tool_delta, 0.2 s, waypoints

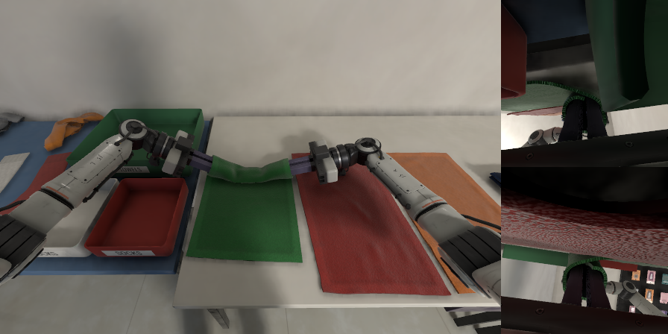R 69 439 409, -95 30 0, 0 0 -100, 7. L -72 437 409, 86 51 0, 0 0 100, 7. Base. Head 0 46. Camera 1286, 0 72 70, 100 0 0

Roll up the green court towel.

R503500484500501501501 L503500485500500499501 B500500500 E500500
